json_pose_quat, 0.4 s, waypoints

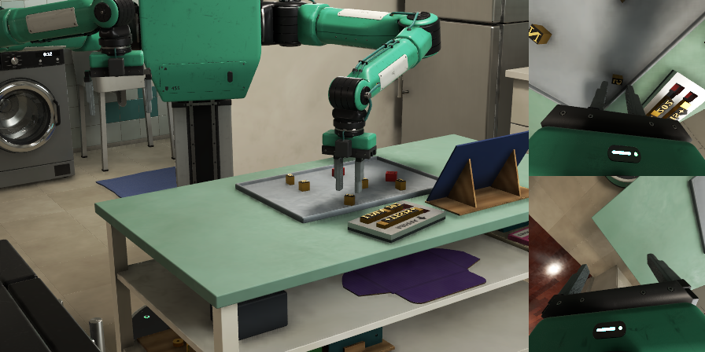R 574 -199 1100, 0 0 -100, 0 100 0, 110. L 632 293 912, 0 0 -100, 57 82 0, 34. Base. Camera 2295 -88 1450, -95 11 -29, 12 99 -2
{"right": {"position": [0.574, -0.199, 1.100], "rotation": [0.001, 0.000, -1.000, 0.000], "gripper": 0.110}, "left": {"position": [0.632, 0.293, 0.912], "rotation": [0.001, -0.296, -0.955, 0.000], "gripper": 0.034}, "base": [0.000, 0.000, 0.000]}

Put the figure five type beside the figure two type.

{"left": {"position": [0.632, 0.293, 0.891]}}
